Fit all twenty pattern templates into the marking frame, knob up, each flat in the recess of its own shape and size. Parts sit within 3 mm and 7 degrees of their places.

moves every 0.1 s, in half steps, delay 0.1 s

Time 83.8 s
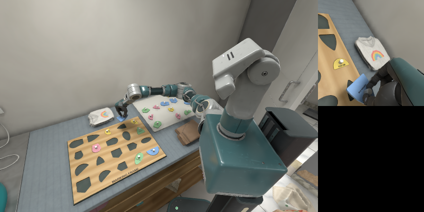C537 R439651421500600499411501546002t515534624i516558625m507545565r490542557l478541552e533623442

R401532449502510500500
R401536451502510502500
R403540451502510502500
R405544453500510502500
R407544454500510502500
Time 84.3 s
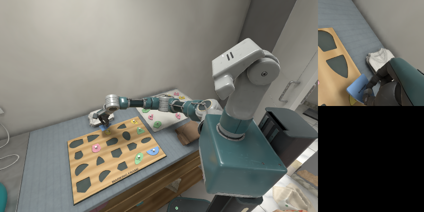C537 R411661408501600499417501555002t515534624i516558625m507545565r490542557l478541552e508632423

R422540463502510502500
R441532471502508502500
R466520483
hold
hold
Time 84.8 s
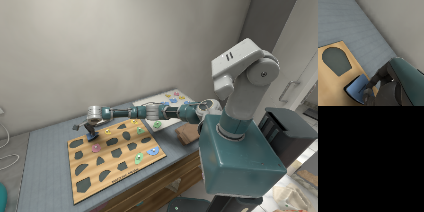C537 R397668402500600500420500560002t515534624i516558625m507545565r490542557l478541552e497633411

hold
R502500498
hold
hold
R504500498
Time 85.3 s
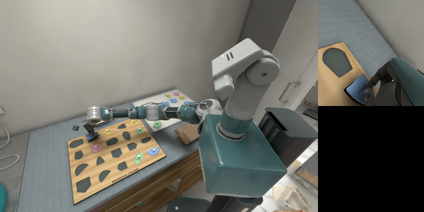C537 R397668403500600500420500560002t515534624i516558625m507545565r490542557l478541552e497633411

hold
hold
R504498500498500502500
R504504504495504509500
R505512506492508517500
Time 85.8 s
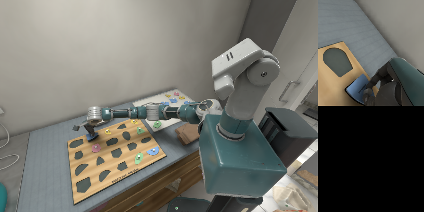C537 R397669403498600498420499560002t515534624i516558625m507545565r490542557l478541552e498634412

R503516506492508519500
R504516504494506517500e521514514
R504512500495504511500
R504508498
R504504498500500500500
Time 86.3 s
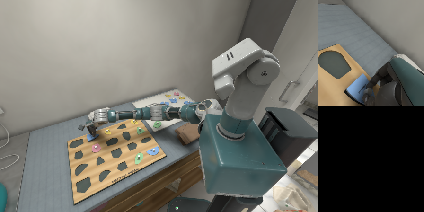C537 R397673404486599493424494564002t515534624i516558625m507545565r490542557l478541552e503637415

R504502502502500496500
R502506498507500487500
R497508494512500481500
R497506492510500483500
hold
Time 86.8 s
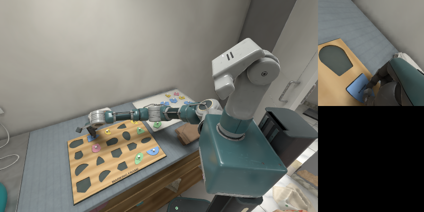C537 R397675403497600499423498564002t515534623i516558625m507545565r490542557l478541552e499635411

hold
hold
hold
hold
R502496500
hold
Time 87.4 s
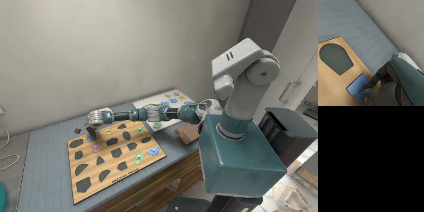C537 R397674404497600499423499564002t515534624i516558625m507545565r490542557l478541552e499635411

hold
hold
Rt501504499i500495499
Rt500502500i500498500
Rt500499500i500501500
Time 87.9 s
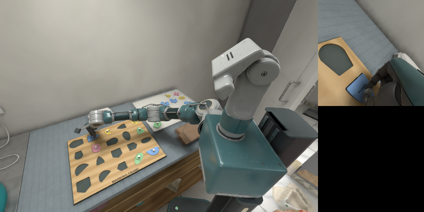C537 R397674404497600499423499564003t515534624i516559626m507545565r490542557l478541552e499635411

Rt500499500
Rt500498500i500502500
Rt500498500i500502500
hold
Ri499503500m500499503r500500502l500499502
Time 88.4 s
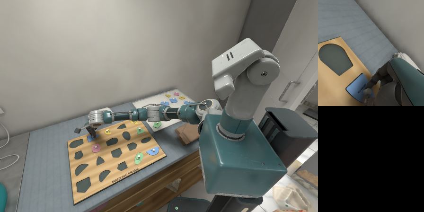C537 R397674404497600499423499564006t515531624i516561625m507545565r490542557l478541552e499635411

Rt500499500m500499505l500500503
Rm500500504r500499506l500499503
R504494498t500497501i500503500m500501504
R504474498502498500500t500494501i500505500m500501503r500499504l500500502
R508454503502494500500r500499503l500500502
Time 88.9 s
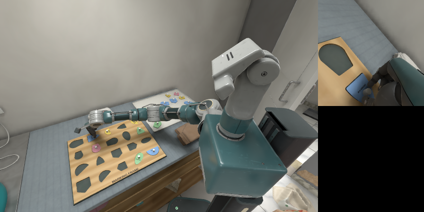C537 R398671404497600500423498564013t515527625i515567626m507545571r490541564l478540556e499635412

R531450525500488498500m499500502r500500502
R557462553500482498500l501500502
R575474573500478498500m500500502r500500501
R582482577500478498500m500499501e586482582
R584486577500478498500m500499501l500499501
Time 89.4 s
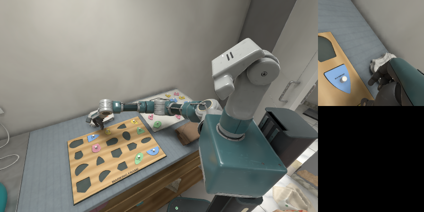C537 R411664417499600500414499551016t515525625i515568626m506544573r490540566l479540559e513631428

R583486575500478498500
R583486575500478498500m500500501
R582486577500478498500
R584488578500478500500l501500500
R584492578500478500500
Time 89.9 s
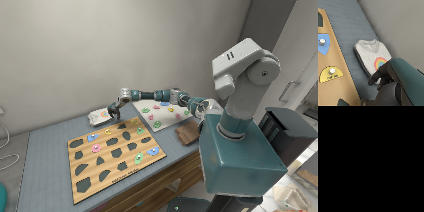C537 R433661437500600501406499534016t515525625i515568626m506544574r490540566l478539559e538622443

R584498577500478500500
R584504577500478500500
R584508577500478500500
R584508577500478498500
R583508575498478498500
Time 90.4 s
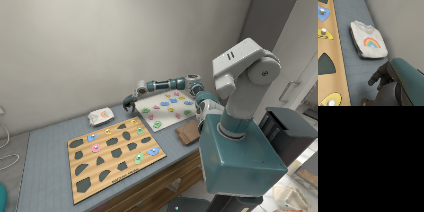C537 R454663457500600501401500515016t515525625i515568626m506544574r490540566l479539559e559600450

R583508575498478500500
R581508573500478500500e530444495
R575510569500478500500
R559514553498482500500
R541518534500486500500
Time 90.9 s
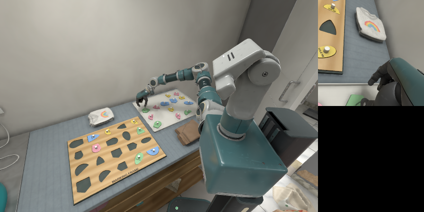C537 R474667476500600500400500496016t515525625i515568626m506544574r490540566l479539559e567586449

R521514512500492500500
R508504501
hold
hold
hold
R502506496t500503500i499497500
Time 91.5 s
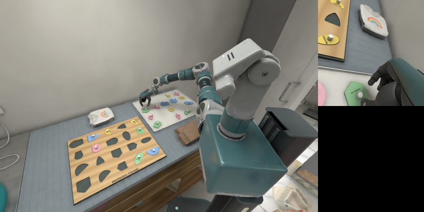C537 R476668478500600500400500494016t515525625i515568626m506544574r490540566l479539559e567586449

R502516496t500506499i500495499m500500499r500500499
R504524496t500503500i500497500m500500499r500500499
R504526496t500501500m500500501r501500500
R502522496m500500501r500500501
R502520496t500502500i500497500
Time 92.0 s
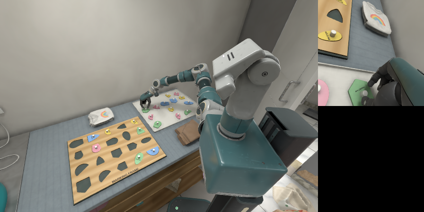C537 R476674477500600500400500494011t515529625i515565626m506543575r490540566l479539559e566589449

R502516498t500505500i500494500
R502510498t500506500i500494500
R500504498500500500500t500505500i501494500r500500499
Rt500505500i501494500
Rt500502499i500497499
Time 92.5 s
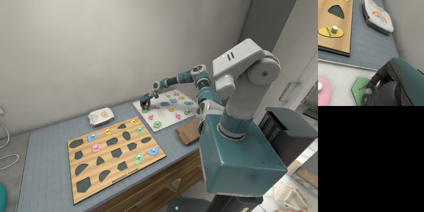C537 R476676477500600500400500494002t515534625i516558626m506543575r490540566l479539559e565590449

Rt501507498i501494498m500500498r500500498l500500499
Rt501508497i501492497m500500497r500500497l500500497
Rt501509497m500500497r500500497
R502494498m500500497r500500497l501500497
R502472498t501508498m500500497r500500497
R499450492500496500500m500500497r500500497l501501498
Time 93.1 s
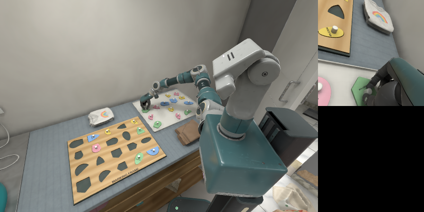C537 R476675477500600500400500494001t515535624i516558626m506544570r490540562l479539555e566590449

R491440465500486500500
R480448436498474500500m500500497r500501498l500501498
R469464408498468500500
R464478395500466500500
R463486387500466500500m500500497r500501499l500501499
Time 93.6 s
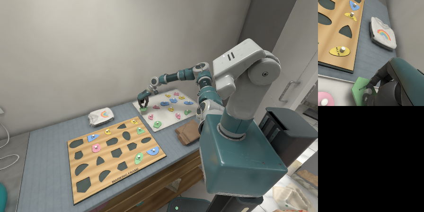C537 R470664461500600500404500473001t515535624i516558626m506544567r490541559l479541553e567587449

R465486387500466500500
R465488387498466500500
R463488389498466500500r499501499
R463490389498468500500
R463492387500468500500
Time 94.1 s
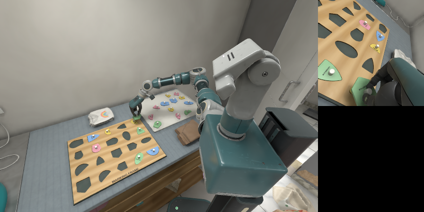C537 R461661432500600500416500445001t515535624i516558626m507544564r490542558l479542552e560599450

R465500387500466500500
R465506387498466500500
R465510387498466500500
R465510387500466500500
R465510387500466500500
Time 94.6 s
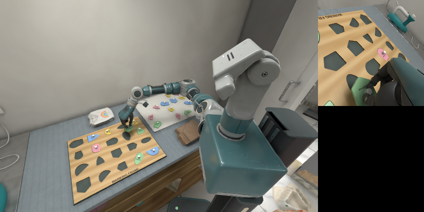C537 R451662404500600500436500423001t515535624i516558626m507544564r490542558l478542552e543618446

R465512387500466500500e416552462
R465512389498468500500e418544458
R468512397498470500500
R476516418500474500500
R485520443500482500500
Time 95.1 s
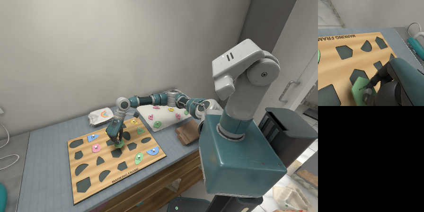C537 R443665380500600499458500409001t515535624i516558626m507544564r490542558l478542552e523629435

R493514471500490502500
hold
hold
hold
R502508500497502492500
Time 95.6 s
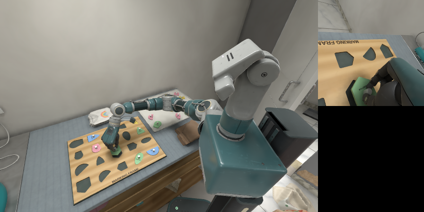C537 R441668375500600500464500407001t515535624i516558626m507544564r490542558l478542552e520631433

R502516500495502484500
R502520500493502485500
R502518500495502488500
R504516500497502492500
R502510498
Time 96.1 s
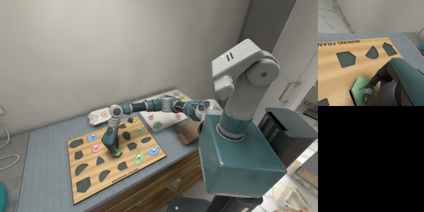C537 R442672375510599495462499407001t515535624i516558626m507544564r490542558l478542552e518633431

R498506498
R496504500502500504500
R502506500505500516500
R508508497506500526500
R510506497504500522500
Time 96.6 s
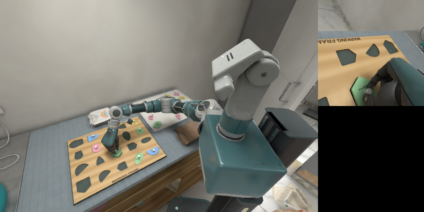C537 R441674375504600497462499407001t515535624i516558626m507544564r490542558l478542552e521633432

hold
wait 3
Rt501506498i501494498
Rt500502499i500498499
Rt500499500i500501500
Rt500499500i500501500
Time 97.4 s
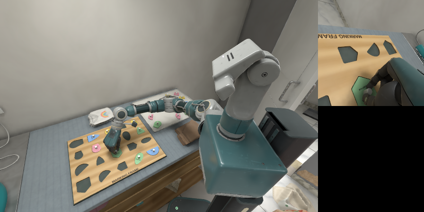C537 R442675375498600498462497407004t515533624i516559626m507544564r490542558l478542552e523633433

Rt500498500i500502500
Rt500498500i499503500
Rt500495500i499506500m500500502r500500501l500499501
Rt500497500i499504500m500501504r500500503l500498503
Rm500500504r500499504l500499503
Rm500498505r500500504l501498503
R502494498t500498500i500502500m500498504r500501503l501498503
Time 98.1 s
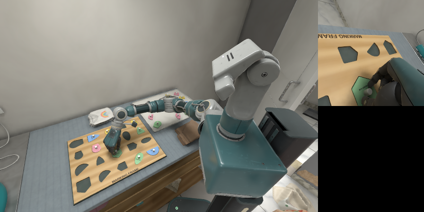C537 R442675375498600498462497407010t515529624i515565626m507544568r490541561l478540555e523633433

R502472498502500500500t500495500i500504500m500499504r500500502l501499503
R504448504502500498500t500496500r500500502
R517430529502498498500
R532426557m500501502r500499501l500500501
R544430580502496498500r500499501
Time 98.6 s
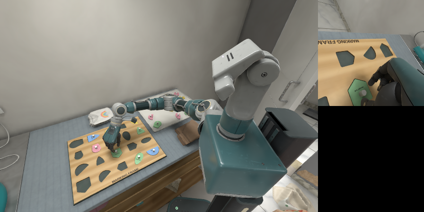C537 R444665379499600499463499407015t515525624i515568626m507543573r490542564l479539559e525627437

R550440588
R553450593500496498500r500499501e562448538
R555456595500496498500e566444536
R556462599502496498500
R558472599
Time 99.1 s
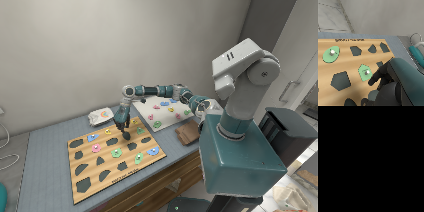C537 R457651403500600500466500406016t515525624i515569626m507543574r490540566l479538559e542614446

R558488599500496500500
R560504601500496500500
R558518601500496500500
R558526599500496498500
R557536595500496498500
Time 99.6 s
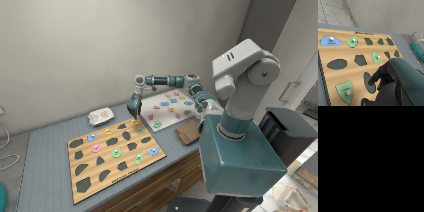C537 R471651429500600500469500405016t515525624i515569626m507543574r490540566l479538559e557601450

R555544593502496500500
R550556588502496500500
R547562576
R538554561
R528534544502498500500
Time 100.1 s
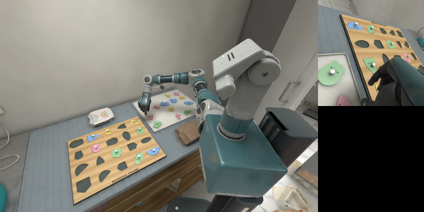C537 R485666453500600500471500404016t515525624i515569626m507543574r490540566l479538559e561597450

R516516523
hold
hold
hold
hold
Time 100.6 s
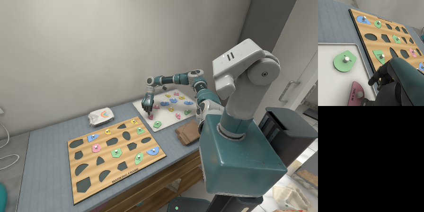C537 R486668456500600500472500404016t515525624i515569626m507543574r490540566l479538559e561597450

R504506498t500503500i500496499
R504516498i501495499l500501500
R504524498t501507499i501492498m500500497r500500497l501501498
R504526498498500502500t500501500i500499500m499500500r500501500l501500500
R504524498t500504499i500497499m499500499r500500499
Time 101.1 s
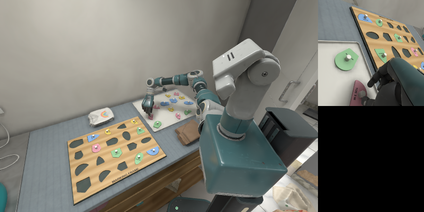C537 R487672456500600500472500404008t515530624i516562624m507543573r490540564l479539558e560599450

R504522498t500500501i499502501m500500502r500500502
R502516498t500503501i500498501l500500501
R502510498t500503501
Rt500505500i500496500
Rt500506500i500495500
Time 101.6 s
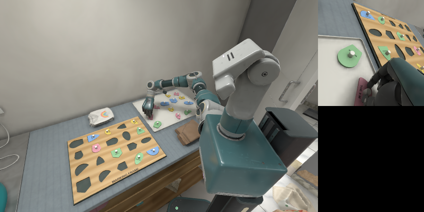C537 R487676456500600499472499404003t515533625i516561626m507543574r490540566l479539560e560601450

Rt500506500i501495500
Rt500503499i500498499
Rt501507497i501494497m500500498r500500498l500501498
Ri501493497m500500497r500500497l501500497
R502496498t500508498i501492498m500500497r500500497l501500497
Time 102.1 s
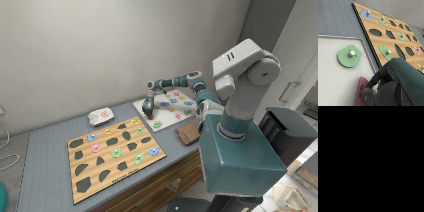C537 R487676456500600499472499404001t515536624i516559625m507543573r490540565l479539558e560601450

R502476496t500508498m500500497r500500497l501500497
R499454492m500500497r500500497
R487444469502504500500m500500497r500500497l500500498
R474448442502510500500
R462466417502512500500m500500497r500501498l500501498
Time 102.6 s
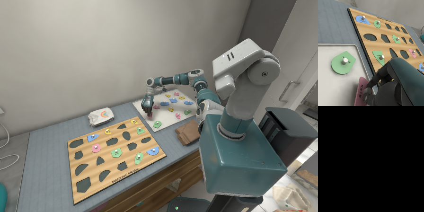C537 R483666448500600501468501405001t515536625i516559626m507544568r490540560l479539554e562596450

R457480404500512500500
R454490396500510500500
R454490396500512500500m500501498r500501498l500501499
R454490398500512500500
R454490398500512500500
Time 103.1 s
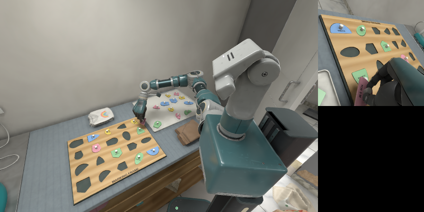C537 R471663423501600501459501409001t515536625i516559626m507545565r490541558l479541552e559601450

R452490396500512502500
R454492396500512502500e457546492
R454492396498512500500e449546489
R454494396498512500500
R456500396500512500500
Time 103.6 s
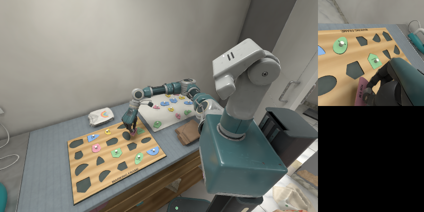C537 R460661399501600500451501413001t515536625i516559626m507545565r490541558l478541552e546614447

R456506398500512502500
R456508396500512502500
R454510396500512500500
R454510396500512500500
R454510398500512502500
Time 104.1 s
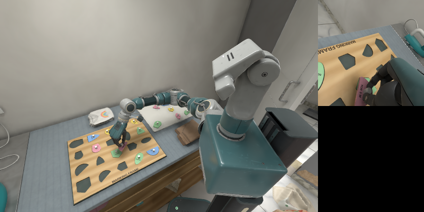C537 R447664371501600500441501419001t515536625i516559626m507545565r490541558l478541552e527627438

R456508398500512502500
R458508397500510502500
R458510399500510502500
R461514405502510502500
R469516427502510500500
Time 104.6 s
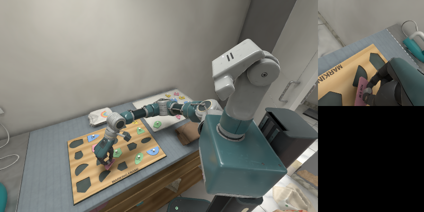C537 R436667346501600501434501425001t515536625i516559626m507545565r490541558l478541552e509635422

R479518448500506500500
R492512475
R499504490
R502498500500502502500
R502500498
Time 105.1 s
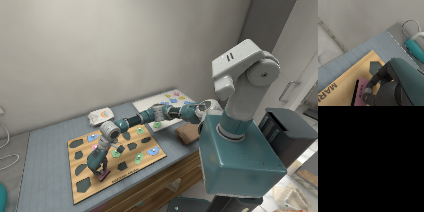C537 R434669341501600500432501426001t515536625i516559626m507545565r490541558l478541552e505638417

R502500498
R502500498
R502504498508500501500
R502510498514500503500
R502512496516500502500
